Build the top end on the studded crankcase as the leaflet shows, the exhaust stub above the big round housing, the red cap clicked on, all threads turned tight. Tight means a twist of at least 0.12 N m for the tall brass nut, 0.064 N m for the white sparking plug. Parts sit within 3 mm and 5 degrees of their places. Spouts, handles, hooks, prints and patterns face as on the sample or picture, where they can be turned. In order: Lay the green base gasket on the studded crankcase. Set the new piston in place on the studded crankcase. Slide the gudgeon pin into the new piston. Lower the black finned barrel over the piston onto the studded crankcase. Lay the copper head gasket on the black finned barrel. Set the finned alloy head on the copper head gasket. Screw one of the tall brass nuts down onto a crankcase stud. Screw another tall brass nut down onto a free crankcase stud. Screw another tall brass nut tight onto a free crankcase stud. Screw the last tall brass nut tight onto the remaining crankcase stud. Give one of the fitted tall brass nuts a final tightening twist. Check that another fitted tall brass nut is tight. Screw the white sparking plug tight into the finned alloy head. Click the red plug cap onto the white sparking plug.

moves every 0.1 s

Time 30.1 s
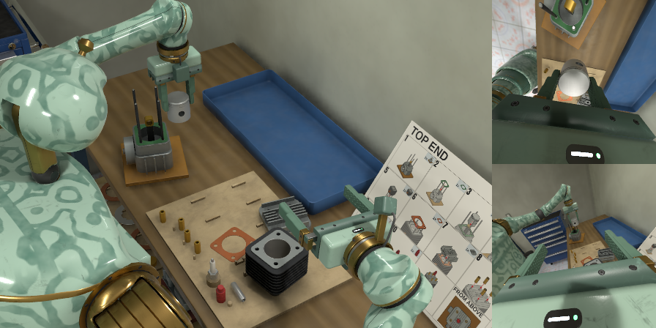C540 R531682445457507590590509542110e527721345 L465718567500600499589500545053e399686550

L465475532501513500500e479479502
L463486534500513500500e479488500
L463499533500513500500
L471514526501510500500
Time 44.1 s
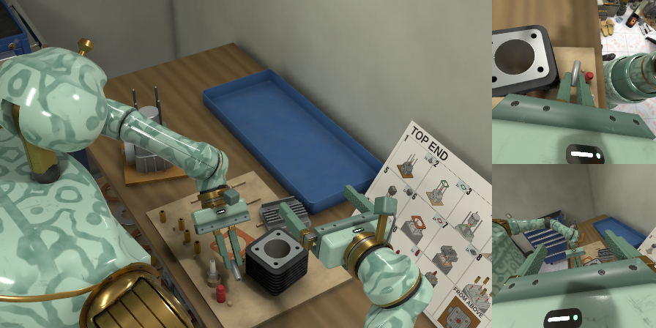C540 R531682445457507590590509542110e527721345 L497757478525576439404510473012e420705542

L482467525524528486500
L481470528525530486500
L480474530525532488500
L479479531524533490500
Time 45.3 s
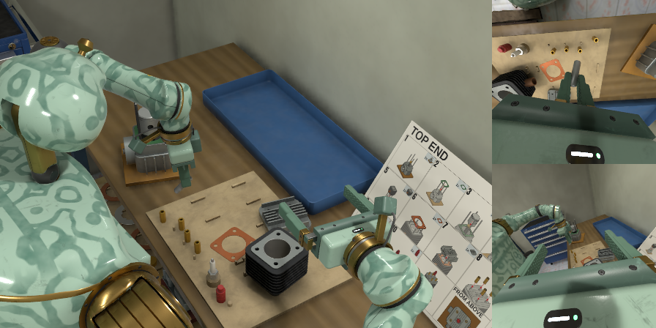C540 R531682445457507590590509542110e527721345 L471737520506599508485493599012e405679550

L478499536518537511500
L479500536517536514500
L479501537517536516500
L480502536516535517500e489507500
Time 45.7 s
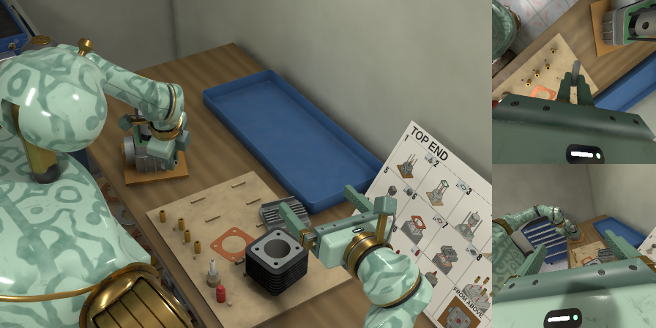C540 R531682445457507590590509542110e527721345 L463737535498595531539472588012e400678551

L480503536515535520500
L480504536515534522500
L481506535514533524500
L482507534512531526500
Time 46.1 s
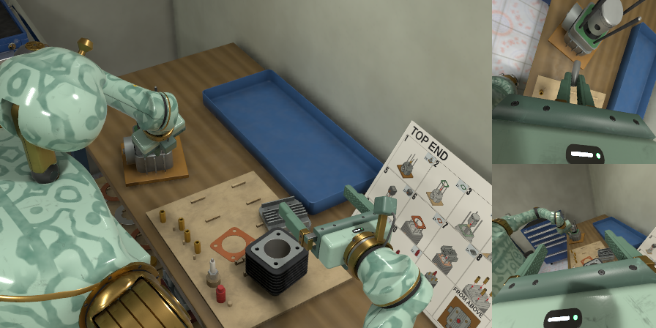C540 R531682445457507590590509542110e526721345 L455740550491584553583477551012e396682551

L483508535512530528500
L484508535512527527500
L487510532507517517500
L491511527503507507500
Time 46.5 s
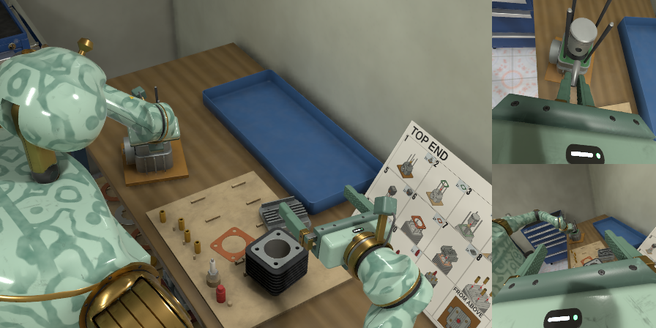C540 R531682445457507590590509542110e526721345 L450743564486573567598499521012e392686550

L495508516
L498503506
hold
hold
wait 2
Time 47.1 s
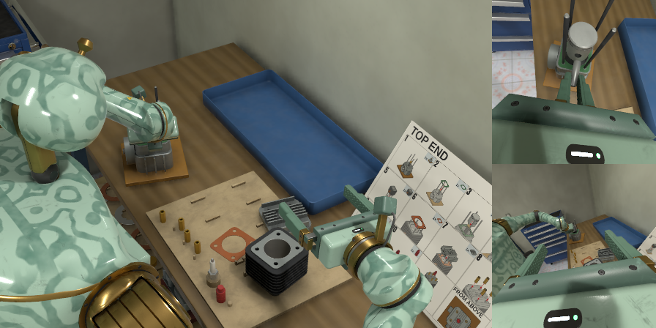C540 R531682445457507590590509542110e526721345 L449745567487572568598499520012e390687550

L499500501500499500500
L499501503500497500500
L499502504499496500500
L499501505
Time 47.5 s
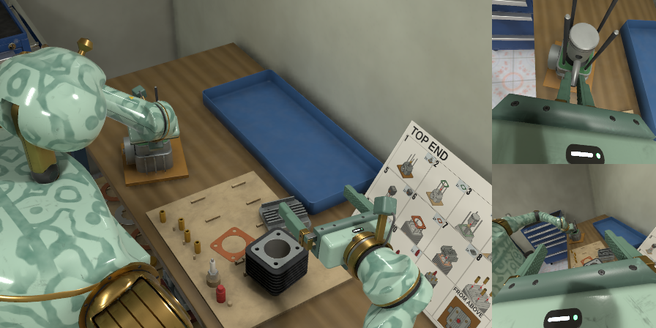C540 R531682445457507590590509542110e526721345 L449746568484573567597500524012e390687550

L498499505500499500500
L498499505
L499500505
L499500506
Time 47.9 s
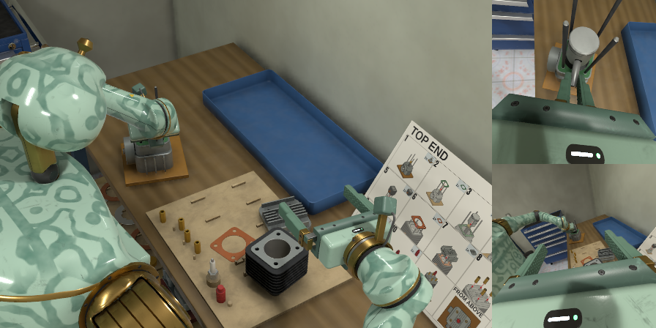C540 R531682445457507590590509542110e526721345 L449746571483573566597500524012e390687550

L498499506
L498499505
L498500505
L498500506
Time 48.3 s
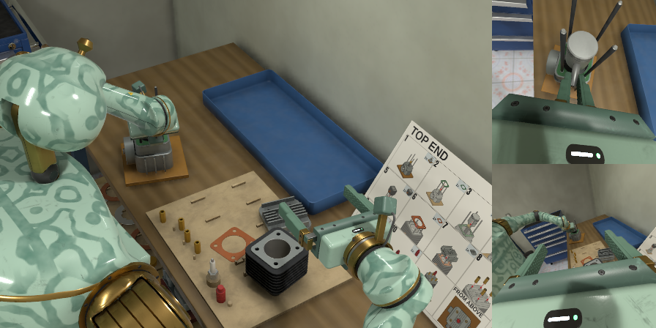C540 R531682445457507590590509542110e526721345 L448746573483573567597500524012e389687550

L498500506
L498500505
L498500505
L498500505
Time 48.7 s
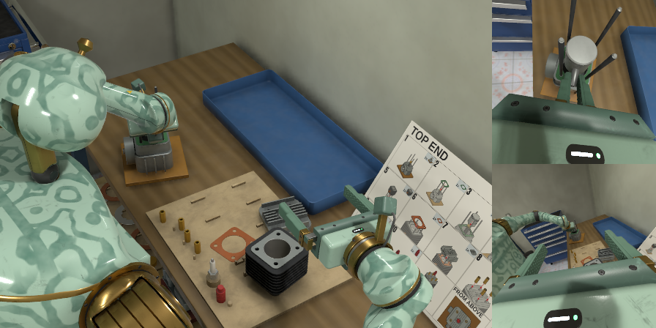C540 R531682445457507590590509542110e526721345 L448746575484573567597500524012e388687550

L499500504
hold
hold
L500500499500500500510
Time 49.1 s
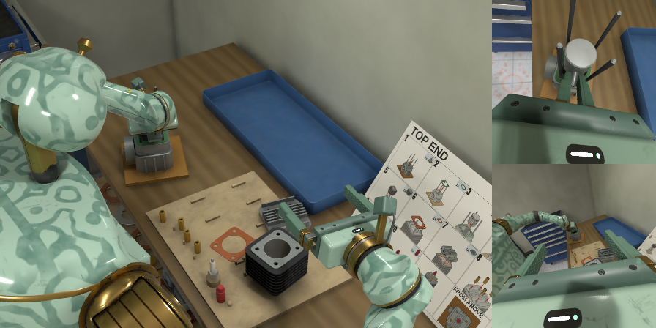C540 R531682445457507590590509542110e526721345 L447746577483573567597500524012e387687550

hold
hold
hold
hold
L501501495
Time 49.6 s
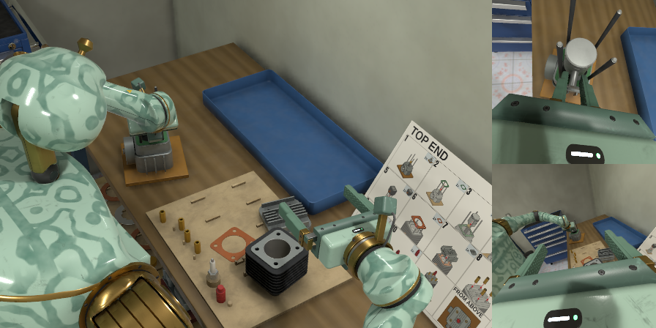C540 R531682445457507590590509542110e527721345 L447746576483573567597500524022e387687550

L502503488
L503505483
L504505483
L502503489
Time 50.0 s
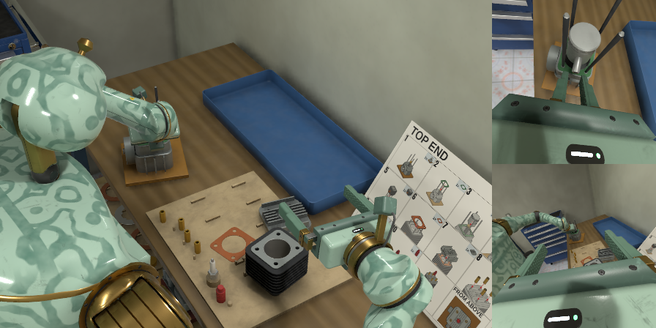C540 R531682445457507590590509542110e526721345 L449748570484573567597500524022e390688550

hold
L500500499
L500500500500500500478
hold
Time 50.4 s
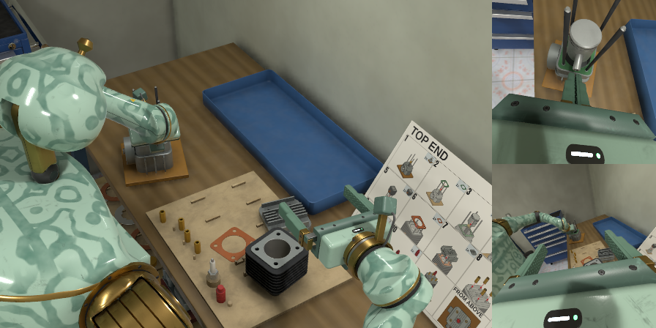C540 R531682445457507590590509542110e526721345 L449748569483573567597500524000e390689550

hold
hold
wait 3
L499499503
L499499505
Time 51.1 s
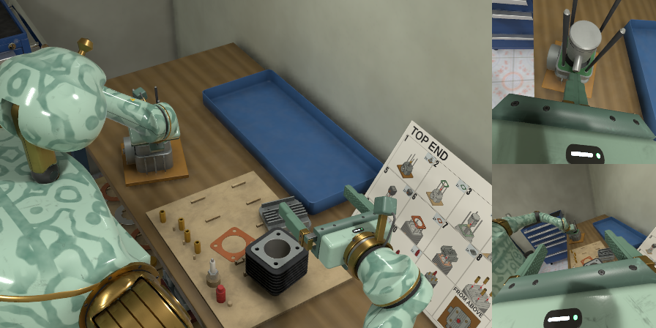C540 R531682445457507590590509542110e526721345 L449748570483573567597500524000e390689550

L498499506
L498499505
L499499505
L499500505
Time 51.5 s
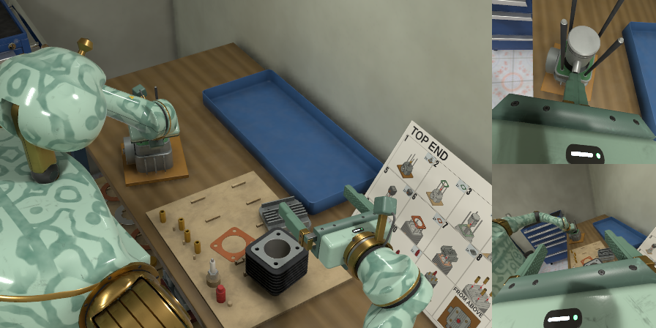C540 R531682445457507590590509542110e526721345 L448748573483573567597500524000e389688550

L498500506
L498500506
L498499505
L498499505
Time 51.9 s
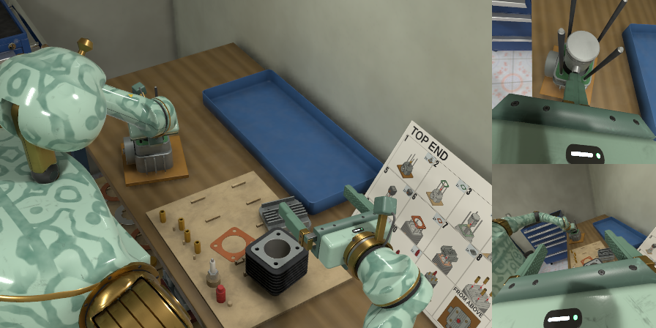C540 R531682445457507590590509542110e526721345 L448748575483573567597500524000e388688550

L499499506
L499500506
L499499505
L499499504
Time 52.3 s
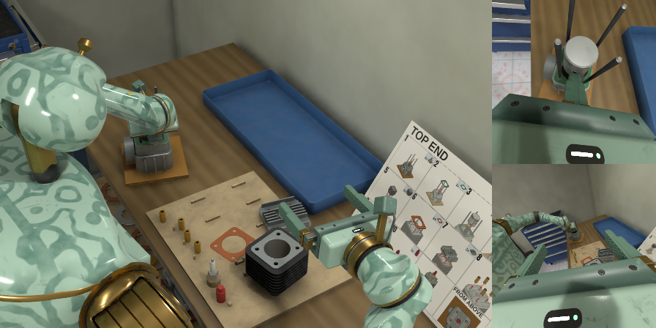C540 R531682445457507590590509542110e526721345 L447748578483573567597500524000e388688550

L499499503
hold
hold
L503495489500502500500
L508490476501504500500
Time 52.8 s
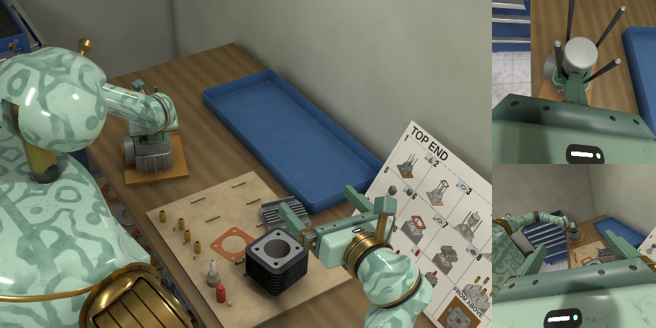C540 R531682445457507590590509542110e526721345 L448747576484573567597500523000e387688550

L517488467501507500500
L525489464501508500500
L532491462501510500500
L534493461501512500500
